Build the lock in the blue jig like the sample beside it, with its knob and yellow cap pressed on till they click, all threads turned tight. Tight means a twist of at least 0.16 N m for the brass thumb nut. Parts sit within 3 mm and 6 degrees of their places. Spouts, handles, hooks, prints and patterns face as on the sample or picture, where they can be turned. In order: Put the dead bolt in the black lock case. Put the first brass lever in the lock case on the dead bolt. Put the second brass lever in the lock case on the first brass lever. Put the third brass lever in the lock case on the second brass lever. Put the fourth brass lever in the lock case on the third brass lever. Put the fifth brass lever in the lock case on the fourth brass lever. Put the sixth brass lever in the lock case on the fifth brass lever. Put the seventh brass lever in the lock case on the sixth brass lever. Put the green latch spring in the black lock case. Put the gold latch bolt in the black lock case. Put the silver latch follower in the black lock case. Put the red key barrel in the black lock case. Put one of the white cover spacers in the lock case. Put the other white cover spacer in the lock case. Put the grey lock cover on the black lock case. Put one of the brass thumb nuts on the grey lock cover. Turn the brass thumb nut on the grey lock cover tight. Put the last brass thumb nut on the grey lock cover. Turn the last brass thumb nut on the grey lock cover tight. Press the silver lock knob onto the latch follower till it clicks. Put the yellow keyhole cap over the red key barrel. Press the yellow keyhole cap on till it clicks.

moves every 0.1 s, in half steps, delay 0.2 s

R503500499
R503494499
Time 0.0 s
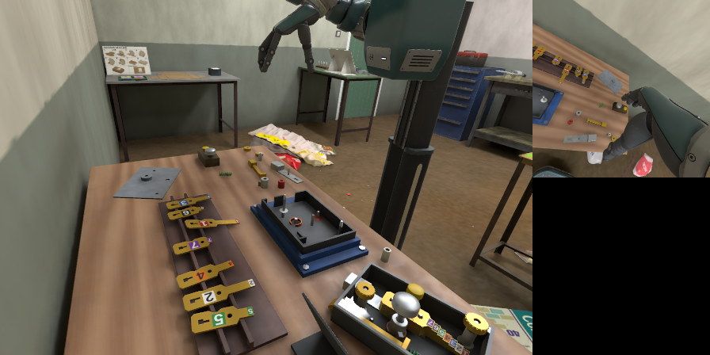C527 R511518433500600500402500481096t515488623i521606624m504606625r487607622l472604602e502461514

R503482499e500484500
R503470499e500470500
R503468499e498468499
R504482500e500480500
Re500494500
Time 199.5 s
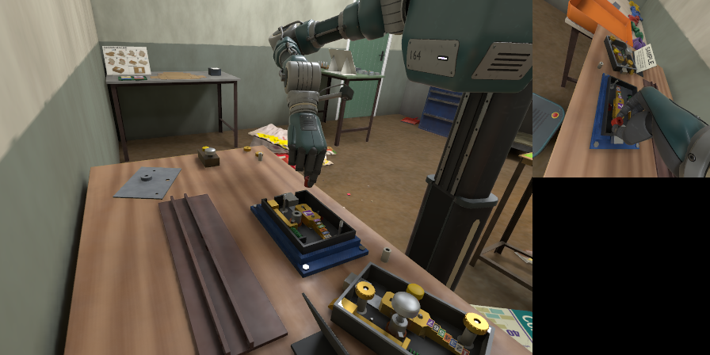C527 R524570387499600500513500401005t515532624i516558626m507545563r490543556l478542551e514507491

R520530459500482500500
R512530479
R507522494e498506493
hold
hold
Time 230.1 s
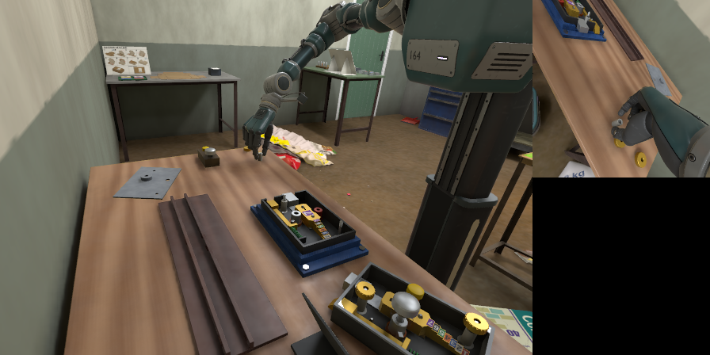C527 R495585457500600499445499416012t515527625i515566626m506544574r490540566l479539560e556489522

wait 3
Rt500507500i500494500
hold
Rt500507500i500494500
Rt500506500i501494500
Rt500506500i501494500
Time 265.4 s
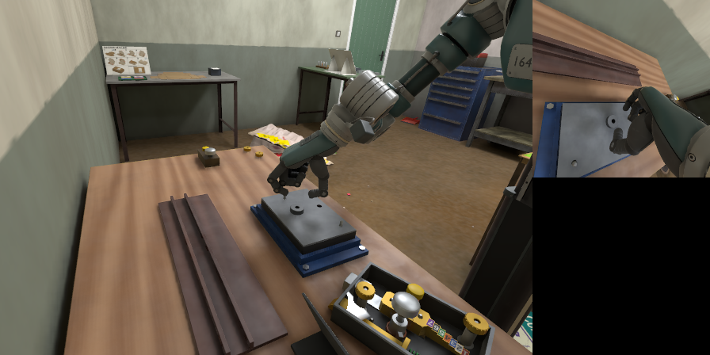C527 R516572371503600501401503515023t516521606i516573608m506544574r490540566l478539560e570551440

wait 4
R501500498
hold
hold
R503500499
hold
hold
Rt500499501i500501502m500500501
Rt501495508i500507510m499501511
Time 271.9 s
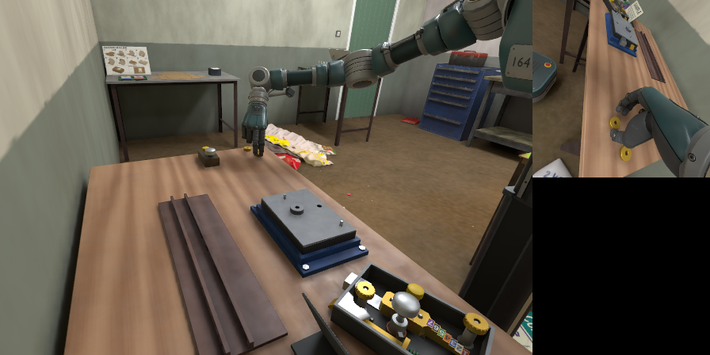C527 R494585465500600500494500400035t515522625i524572626m506572625r490540566l479540559e572522485

R505502498
hold
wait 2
Rt500506500i500494500m500495500
hold
Ri500494500m500495500
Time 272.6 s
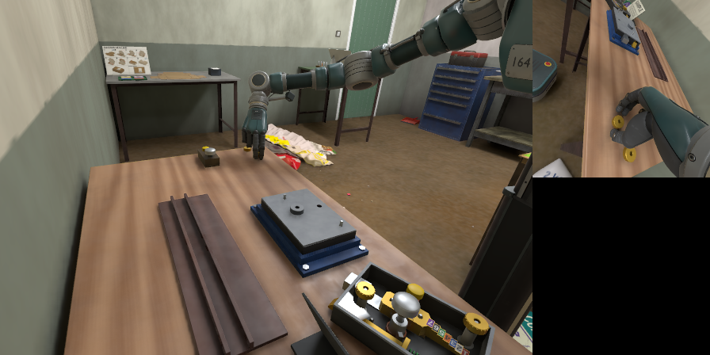C527 R494587466499600500494500400035t515522625i524572626m506572625r490540566l479540559e572523484

Rt500506500i500493500m500495500
Ri500494500m500495500
Rt500506500i500493500m500495500
Rt500501499i500498499m500495500
Rm500495500
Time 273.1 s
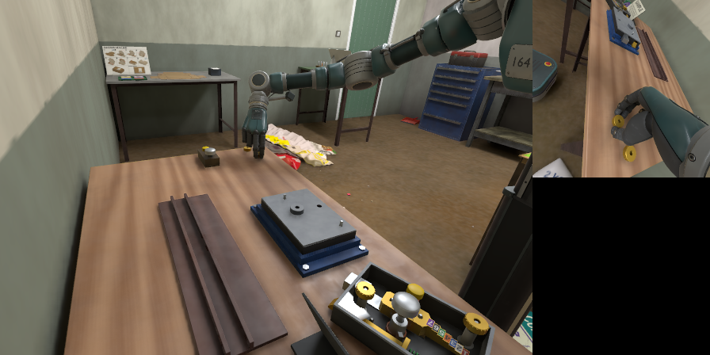C527 R494587466499600500494500400021t515528625i524563626m506564625r490540566l479540559e572523484

Rt500507498i499495498m500499499
Rt501514497i499492498m500497498r500500498l500500499
Rt501521495i499490498m500495497r500500497l500500497
Rt502522494i498489497m500493497l501500497
Rt502520494m500492497r500500497
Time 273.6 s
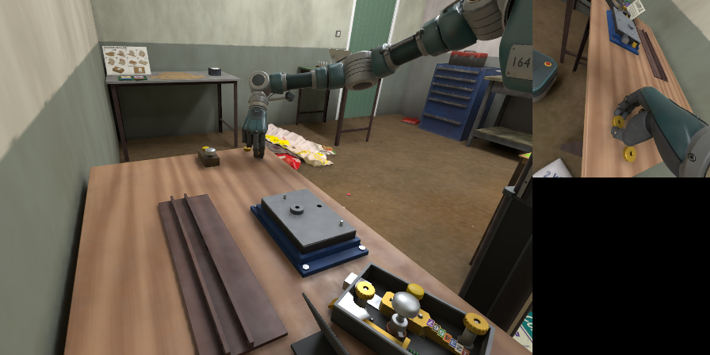C527 R494587466500600500494500400018t515528625i524561625m506561625r490540566l479540559e572523484

Rr500500497l501501498
Rl500500498
Rm499492496r500500497l500500498
Rr500500497l500500498
R503496497
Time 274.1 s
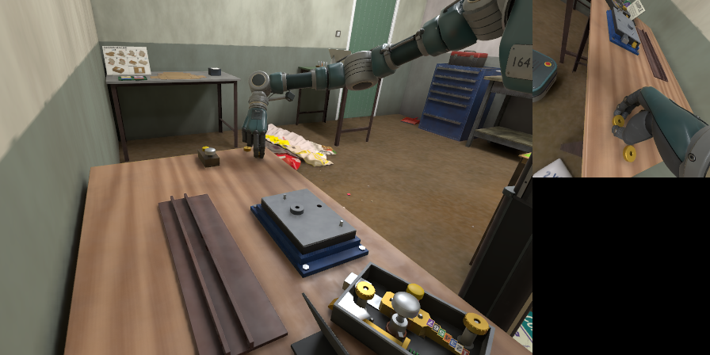C527 R494587466499600500494500400016t515530625i524560626m507561625r490540561l479540555e572523484

R503480497i498489496r500501497l500501498
R502462494500498500500
R505456487500488500500
R508464473500478500500r499501499l500501499
R512474453500462500500
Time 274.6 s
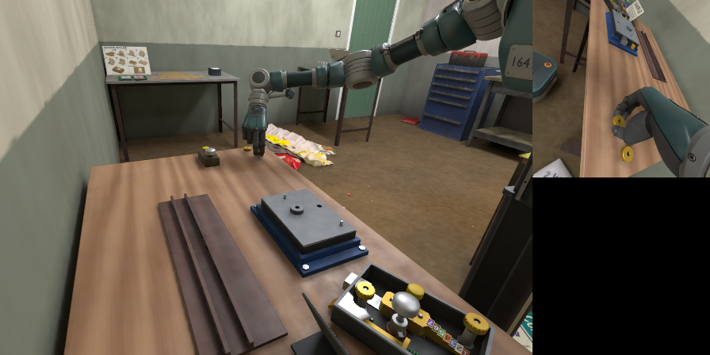C527 R494584465500600500495500400015t515530625i524560626m506561625r490541557l478541552e572522485

R513478434500448500500
R515480422500438500500r500502499
R516480418500436500500
R519480417500434500500
R518478419500432500500e455492450
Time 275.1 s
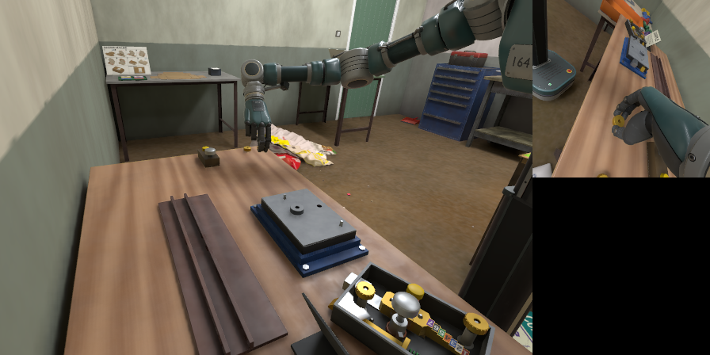C527 R496578453500600500529500404015t515530625i524560626m506561625r490542556l478542551e566522481

R518478419500432500500e455490449
R519478417500432500500e455484449
R520480415500434500500e455474450
R519482417500434500500e452462452
R518486419500434500500e452456447
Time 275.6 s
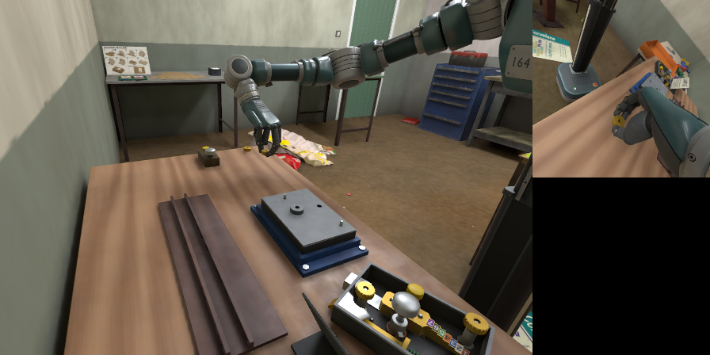C527 R500573435499600499574500432015t515530625i524560626m506561625r490543556l478542551e556520469

R518490419500432500500e454456442
R519492417500432500500e456454436
R519492417500434500500e458454430
R518492419500434500500e462452425
R518492419500434500500e468456421
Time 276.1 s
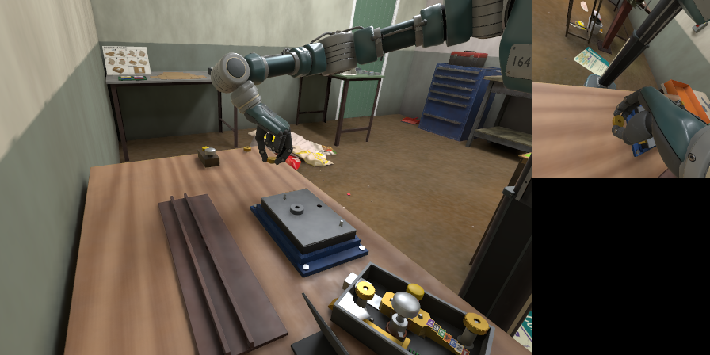C527 R504570413499600499600501491015t515530625i524560626m506561625r490543556l478542551e545510456

R518494419500432500500e474460417
R518494419500434500500e482470418
R516494425500438500500e489478423
R515496433500446500500e491478428
R512506451500460500500e496484443
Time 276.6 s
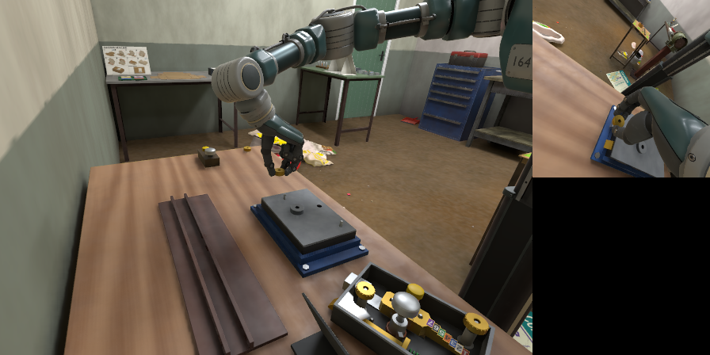C527 R508568392500600499588501547015t515530625i524560626m506561625r490543556l478542551e537499437

R510516468500474500500
R506520485500488500500
R505518493
R503510499
hold
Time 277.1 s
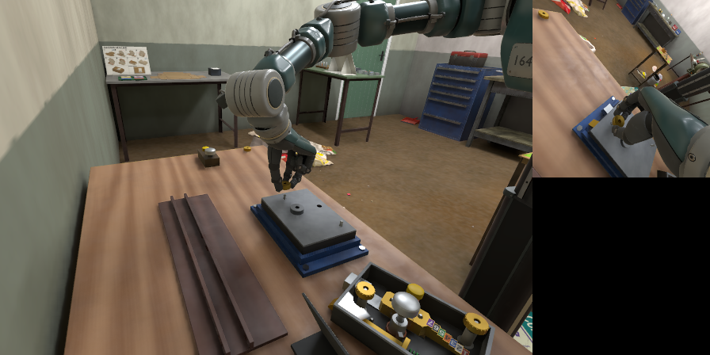C527 R510571381500600500569500573015t515530625i524560626m506561625r490543556l478542551e536497425

R503498499
hold
hold
R500498500499496502500
R500500500t503519494i497488496m500493497
R502502501
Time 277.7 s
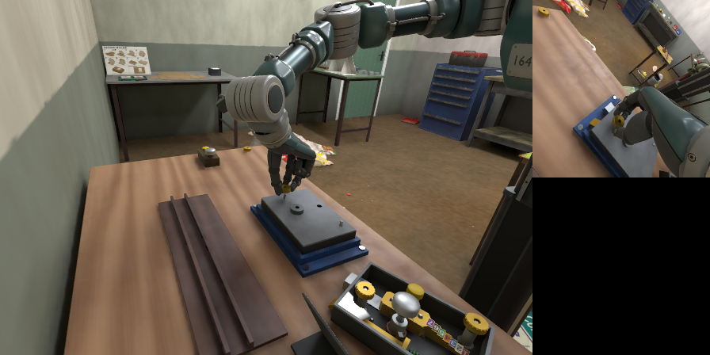C527 R510572381500600499569500573015t515530625i524560626m506561625r490543556l478542551e537498424

R506504500
R509506499
R509508499
R505508498
R503506499
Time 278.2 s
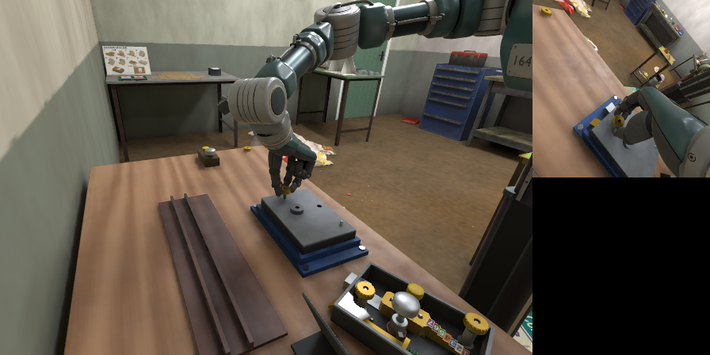C527 R511573382499600499568501574016t516530625i524560626m506561625r490543556l478542551e537498425

R503504499
hold
hold
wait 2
R503500499502498501500
R503502499
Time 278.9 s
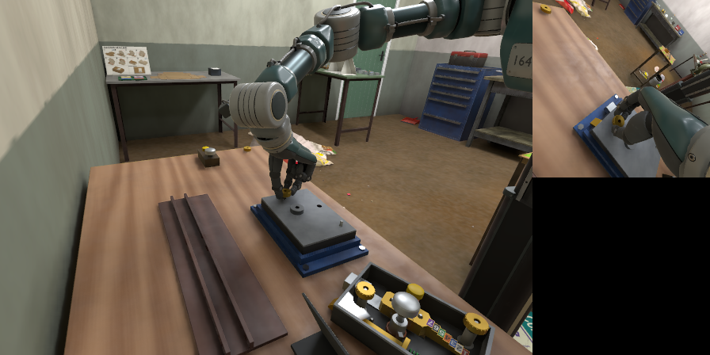C527 R511575382499600499568501574016t516530625i524560626m506561625r490543556l478542551e537499425

R503504497500498500500
R503504499500498500500
R503502499500498500500
hold
R503502499
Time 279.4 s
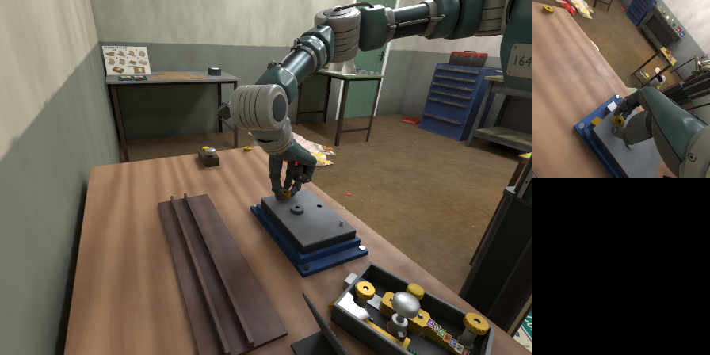C527 R511575381499600500566501575015t516530625i524560626m506561625r490543556l478542551e537499424

Rt501519494
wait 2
R505502498500544500500t500510498i499494498m500497499
R505502498500588500500t501500500i500499500m500499500e505520521
R505502498498614499500t500499500i500501500m500501500
R503502497498618499500e504516555
R503502497498620499500
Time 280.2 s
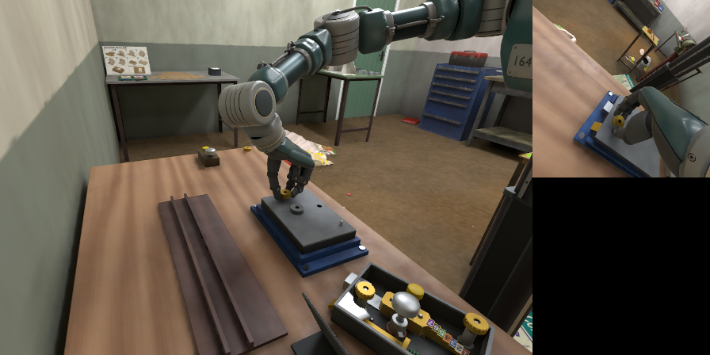C527 R511575382499600500589501546017t516529625i524560626m506561625r490543556l478542551e537501426

R501498496500620500500
R503498499498618499500
R503498499497618501500t501502500i499498500e529506610
R502498501497618501500
R503498499500618500500t501503499i499498499
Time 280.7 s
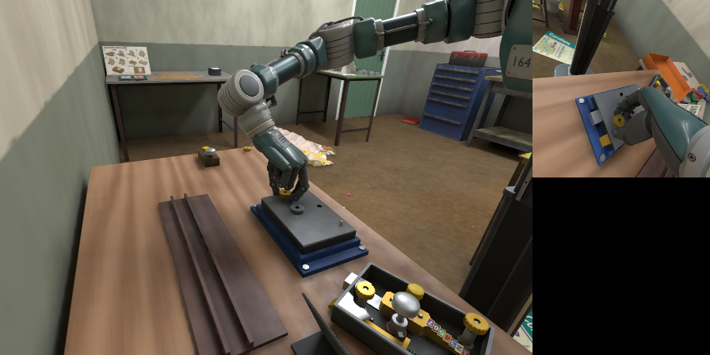C527 R511576381499600500590501457020t515527625i524562626m506562625r490543556l478542551e540505445

R501498498498612499500e535486586
R501498498499604502500i500498499m500498499e527462570
R500498500499588502500i500498499m500497499e511440545
R500498500499570502500t500503500i500496499m501499500r500497510l501497508e498432521
R500498500499558502500t500508498i499495498m500497499r500497509l501498507
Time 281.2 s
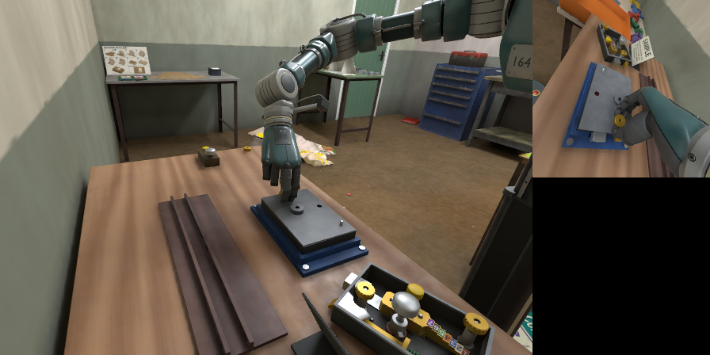C527 R511576381499600501507501400019t516529624i524562626m506564625r490543556l478542551e548502468

R502498501499554502500t500513497i499492498m500494498r500499505l501499504
R503498499500552500500t500514496m500493497r500500497l500501498
R503498499500554500500t500510497m500494498r500500497
R503498499500558500500i498494498m500495498r500500497
R503498499500560500500t501507498i498495498m500496498r500500497l501501498
